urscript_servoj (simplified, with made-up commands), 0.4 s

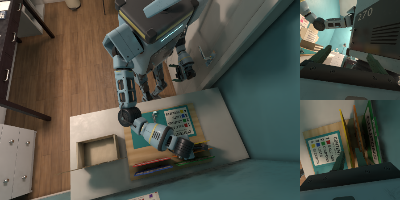R joints 63 37 -32 77 65 -94 -37, 580 -305 996, 20 31 -93, 84 -54 0, 32. L joints 1 12 -24 90 -54 100 -91, 170 34 920, -41 -77 50, -84 53 13, 110. Torso joints 504. Base. Camera 445 -497 1795, -25 27 -93, 70 72 2
right: servoj([1.1040, 0.6371, -0.5636, 1.3450, 1.1324, -1.6326, -0.6388])
right: rq_move(180)
left: servoj([0.0205, 0.2106, -0.4223, 1.5683, -0.9500, 1.7454, -1.5951])
left: rq_move(0)
set_torso([0.504])
set_base([0.000, 0.000, 0.0000])

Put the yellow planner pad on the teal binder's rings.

right: servoj([1.0490, 0.6240, -0.5753, 1.3101, 1.1112, -1.5601, -0.6821])
right: rq_move(254)
